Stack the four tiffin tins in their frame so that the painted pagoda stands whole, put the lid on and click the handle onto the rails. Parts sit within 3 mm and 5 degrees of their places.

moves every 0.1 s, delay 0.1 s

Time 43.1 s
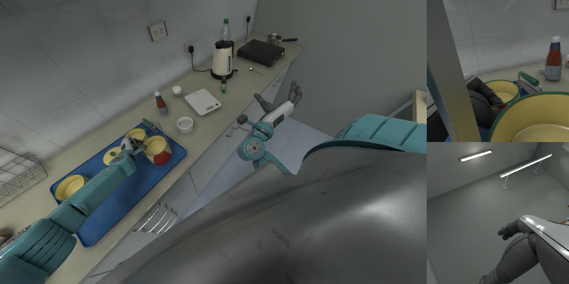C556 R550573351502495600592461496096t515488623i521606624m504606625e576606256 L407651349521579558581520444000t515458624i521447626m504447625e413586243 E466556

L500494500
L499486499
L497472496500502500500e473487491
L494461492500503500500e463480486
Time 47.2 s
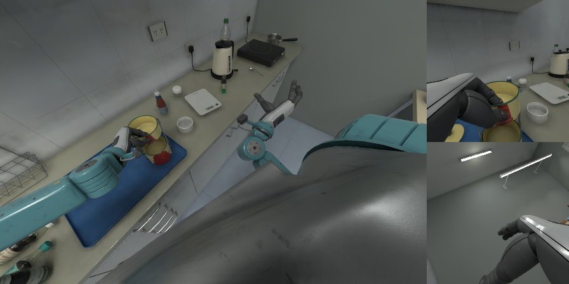C556 R550573351502495600592461496096t515488623i521606624m504606625e576606256 L439605324537577553560524424000t516458624i521447626m505447625e386567227 E466556

L500520500e504508498
L499529500e506512498
L500533500e508516497
L500533500e509517496
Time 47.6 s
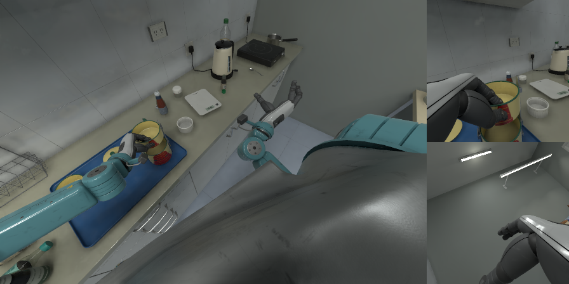C556 R550573351502495600592461496096t515488623i521606624m504606625e576606256 L439615324537577553560524424000t516458624i521447626m505447625e388571226 E466556

L500525500
L500517499
L500511500
L500508500t504464480i497528485m500513493
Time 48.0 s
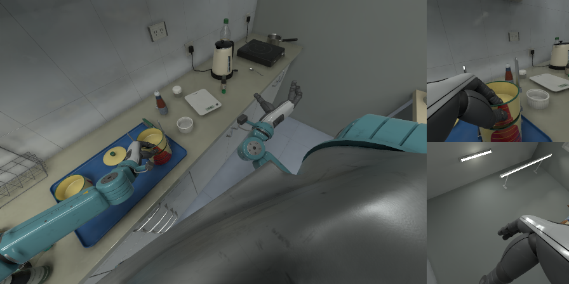C556 R550574351502495600592461496096t515488623i521606624m504606625e576606256 L439625324537577553560524424000t516458624i521447626m505447625e391577225 E466556

L500504500t501487495i499510496m500505498
Lt500501500i500499500m501500500
Lm503499500
Lt500501499i500498499m501498499
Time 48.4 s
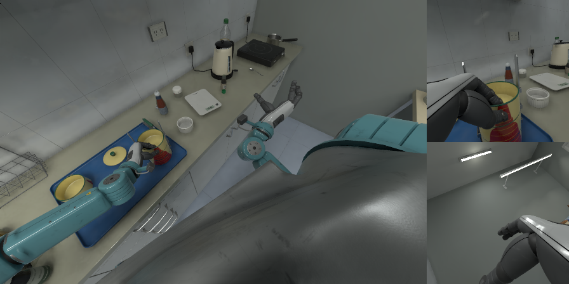C556 R550574351502495600592461496096t515488623i521606624m504606625e576606256 L439626324537577553560524424000t516460624i521446626m504446626e392578225 E466556

Lt500501499i500498499m501498499
Lt500506499i500495499m501494499
Lt500512500i500489499m501488500
Lt500513501i500488500m500488501
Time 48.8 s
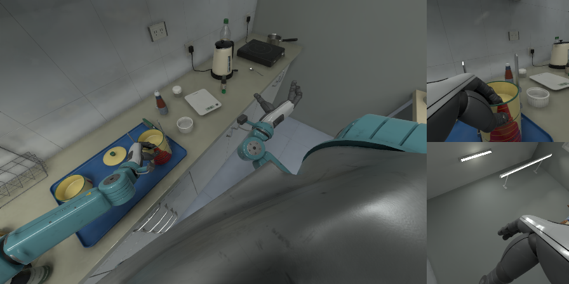C556 R550574351502495600592461496096t515488623i521606624m504606625e576606256 L439626324537577553560524424006t516463623i521442625m505442624e392578225 E466556

Lt500509501i500492500m499493501
hold
hold
hold
hold
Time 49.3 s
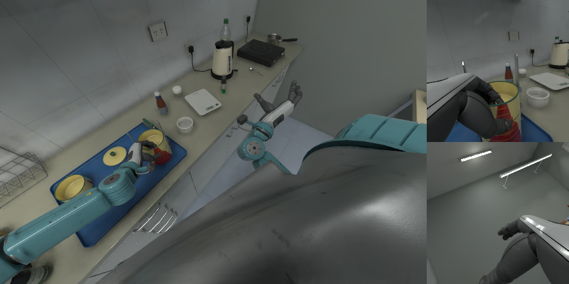C556 R550574351502495600592461496096t515488623i521606624m504606625e576606256 L439626324537577553560524424027t516474624i521433625m504433625e392578225 E466556

hold
L500493500t500499500
L500486500
L500480499
L500478498500499500500e492488502
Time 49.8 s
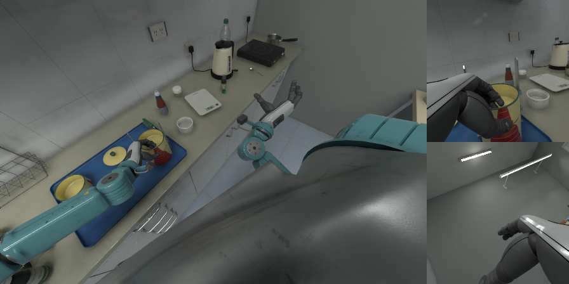C556 R550574351502495600592461496096t515488623i521606624m504606625e576606256 L439624324537577553560524424026t516474624i521433625m504433625e391577225 E466556

L497483493500494500500
L493490488500488500500
L488496486499483499500
L483500487499481499500
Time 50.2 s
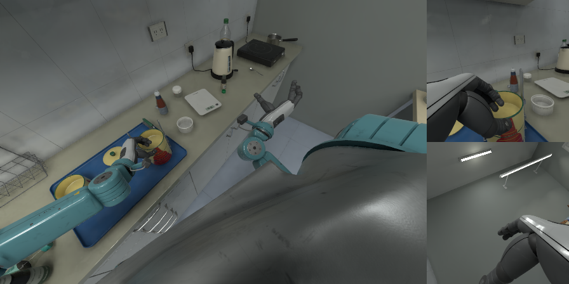C556 R550573351502495600592461496096t515488623i521606624m504606625e576606256 L438616321532577556566524429026t516474624i521433625m504433625e389575224 E466556

L477502488500481500500e503507494
L473504487500481500500e502505494
L468505487500481500500e501505492
L465507487500481499500e500506491
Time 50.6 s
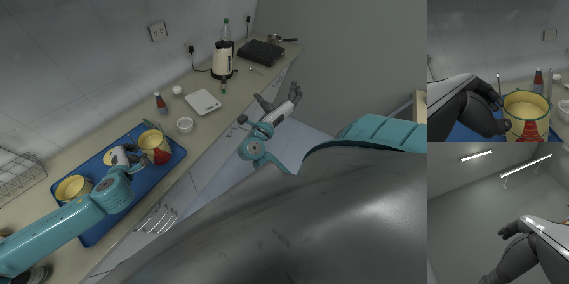C556 R550573351502495600592461496096t515488623i521606624m504606625e576606256 L428617316516577562583523450026t516474624i521433625m504433625e391578221 E466556

L462508488500480499500e500504492
L460509488499480500500
L458510489499481500500
L458511488500481500500
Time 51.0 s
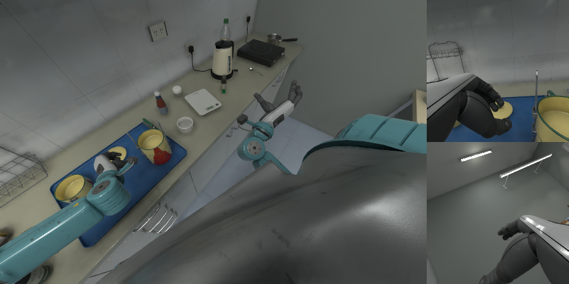C556 R550573351502495600592461496096t515488623i521606624m504606625e576606256 L411620311499577564595522476026t516474624i521433625m504433625e391580218 E466556

L457512489500480500500e500502496
L458512490500480500500e500501500
L459513491499481499500e502502502
L460514491499481499500e504503503
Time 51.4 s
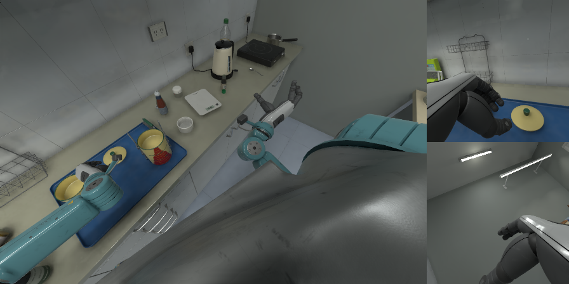C556 R550573351502495600592461496096t515488623i521606624m504606625e576606256 L392625306481577561598521503026t516474624i521433625m504433625e391581216 E466556

L462514492500481500500e505504506
L465513492500480500500
L469513494499480499500
L473513495499481499500
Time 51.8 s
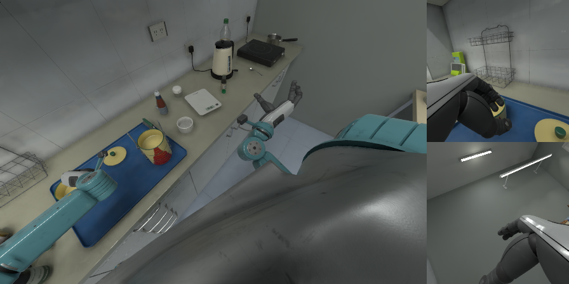C556 R550573351502495600592461496096t515488623i521606624m504606625e576606256 L376631302466578553593520530026t516474624i521433625m504433625e393583218 E466556

L478514496500481500500
L482513497500482500500
L488512499500486500500
L492510500500490500500
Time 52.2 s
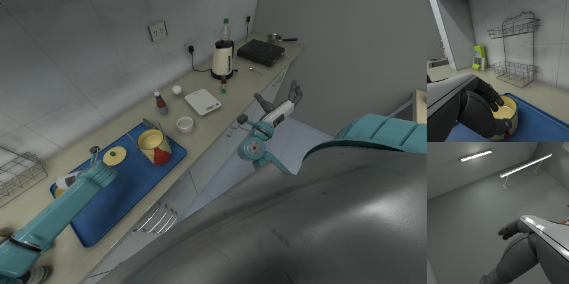C556 R550573351502495600592461496096t515488623i521606624m504606625e576606256 L365637300453578541581520555026t516474624i521433625m504433625e398586225 E466556

hold
L499501500
hold
hold
L500506500
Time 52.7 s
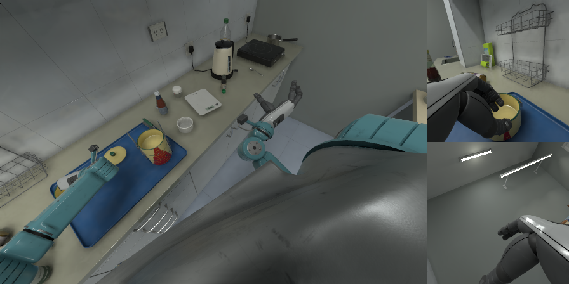C556 R550573351502495600592461496096t515488623i521606624m504606625e576606256 L363639299450578537576519562026t516474624i521433625m504433625e401586229 E466556

L500513500
L501518500e507502506
L500520499
L500519499
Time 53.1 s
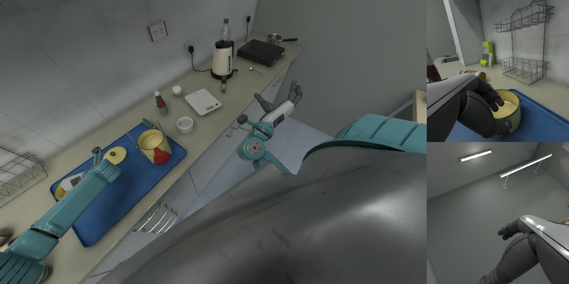C556 R550573351502495600592461496096t515488623i521606624m504606625e576606256 L363644299450578537576520562026t516474624i521433625m504433625e403587230 E466556

L501516500t500498500i500502500m500503500
L500510500t500496500i500504500m500505500
L500505500m500505500
Lt499496500i500504500m500505500
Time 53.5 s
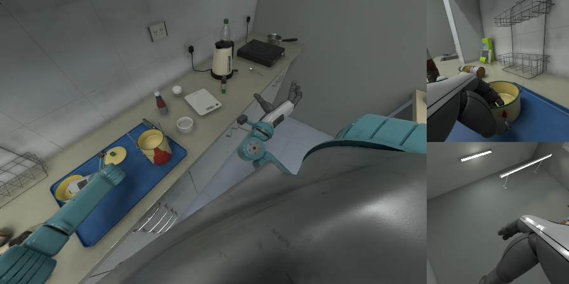C556 R550574351502495600592461496096t515488623i521606624m504606625e576606256 L363651299450578537576520562022t516472624i521434625m504435625e406589232 E466556

Lt499496500i500504500m500505500
L500500500499499500500i500504500m500505500
Lt500496500i500504500m500505500
L500500500500500500500t500496500i500504500m500506500
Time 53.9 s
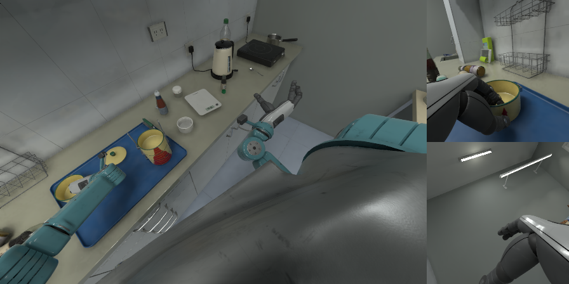C556 R550574351502495600592461496096t515488623i521606624m504606625e576606256 L363651299450578537576520562012t515467624i521439625m504441626e407589232 E466556

L500500500t500496500i500504500m500506500
Lt500496500i500504500m500506499
Lt500496500i500504500
Lt500501500i500505500m500501499
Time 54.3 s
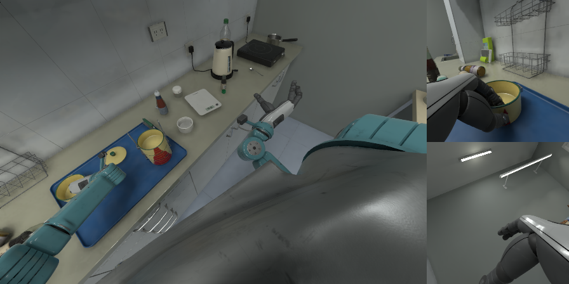C556 R550574351502495600592461496096t515488623i521606624m504606625e576606256 L363651299450578537576520562003t515464624i521444625m504447626e407589232 E466556

Lt500501500i500505500
Lt501490497i500505498m501504498
Lt503470487i499516492m501511495
Lt507455472i498526483m501516491
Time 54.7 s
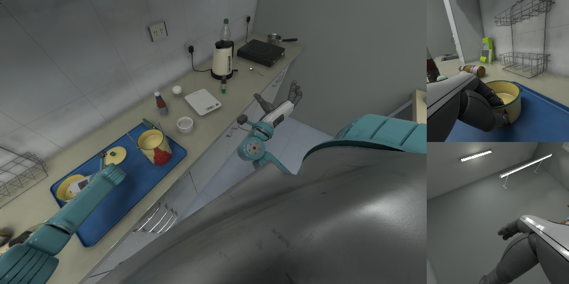C556 R550574351502495600592461496096t515488623i521606624m504606625e576606256 L363651299450578537576520562001t515464625i521448625m504447625e407589232 E466556

Lt507453468i496528481m501518489
L500498500t507453468i493526483m501519489
L500493500t508455469i496529481m500519488
L501487500500501500500t509456470m501520488
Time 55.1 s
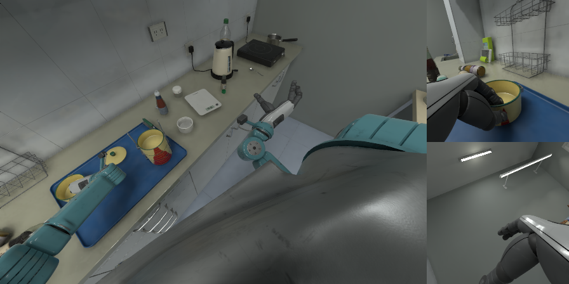C556 R550574351502495600592461496096t515488623i521606624m504606625e576606256 L363651299450578537576520562000t514459623i521448624m505448626e407589232 E466556

L506478499500505500500
L512471498500509500500
L519469496500514501500e476492475
L525470496500518501500
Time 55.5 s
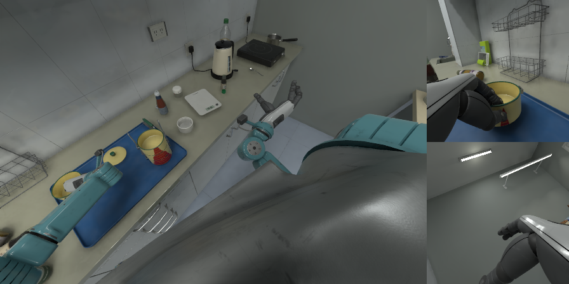C556 R550574351502495600592461496096t515488623i521606624m504606625e576606256 L366643299453579540580519556000t514459623i521448624m504448626e401588226 E466556

L531472495500519501500
L535472495500519501500
L540472496500519501500
L543472497500519501500e490491488
